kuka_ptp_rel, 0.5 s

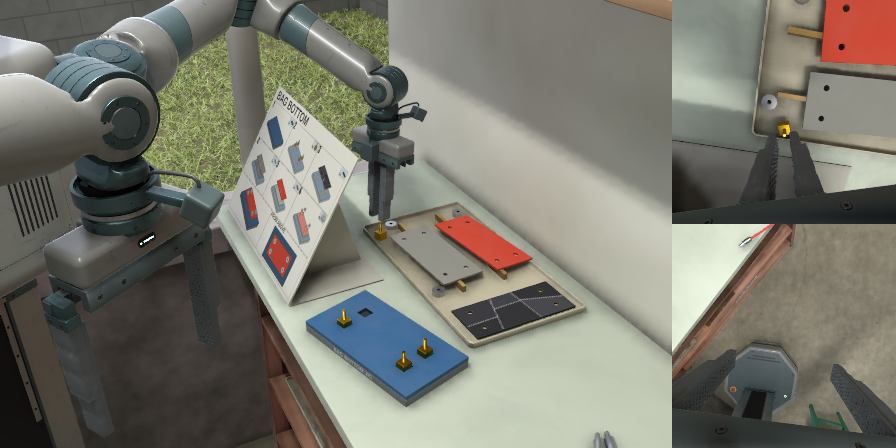R joints 119 30 -102 112 -66 84 -102, 512 -102 352, 0 0 -100, 0 -100 0, 128. L joints 70 109 -98 105 94 -64 69, 261 690 68, -3 -8 -100, 97 -26 0, 16. Torso joints 738. Camera 969 -434 809, -51 70 -50, 82 56 -5

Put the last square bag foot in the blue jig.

L: PTP_REL {A1 -0.29, A2 -0.82, A3 -1.60, A4 -1.04, A5 0.38, A6 2.13, A7 -1.16}
